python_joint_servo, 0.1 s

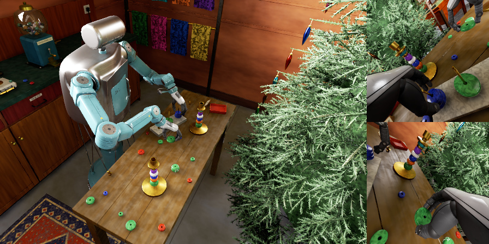R joints 76 46 -89 116 37 -66 66, 490 -144 86, 0 0 -100, 97 24 0, 44, tips 15 17 125, 24 76 126, 6 77 125. L joints 33 28 -38 118 24 -85 29, 471 127 78, 0 0 -100, -94 34 0, 42, tips 15 -18 125, 24 -75 125, 6 -74 125. Torso joints 321. Base. Camera 704 -1074 1010, -12 76 -64, 98 21 6
right.servo_j([1.328, 0.798, -1.556, 2.029, 0.647, -1.155, 1.160])
right.gripper.move(0.044)
right.move_thumb(0.015, 0.017, 0.125)
right.move_index(0.024, 0.076, 0.126)
right.move_middle(0.006, 0.077, 0.125)
left.servo_j([0.579, 0.492, -0.663, 2.066, 0.423, -1.485, 0.499])
left.gripper.move(0.042)
left.move_thumb(0.015, -0.018, 0.125)
left.move_index(0.024, -0.075, 0.125)
left.move_middle(0.006, -0.074, 0.125)
torso.move(0.321)
base.move(0.000, 0.000, 0.000)

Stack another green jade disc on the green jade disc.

right.servo_j([1.375, 0.670, -1.538, 2.076, 0.681, -1.282, 1.204])
right.gripper.move(0.030)
right.move_thumb(0.015, 0.023, 0.124)
right.move_index(0.024, 0.074, 0.125)
right.move_middle(0.006, 0.074, 0.125)
left.servo_j([0.618, 0.488, -0.647, 2.100, 0.455, -1.550, 0.507])
left.gripper.move(0.058)
left.move_thumb(0.015, -0.010, 0.125)
left.move_index(0.024, -0.083, 0.125)
left.move_middle(0.006, -0.083, 0.125)
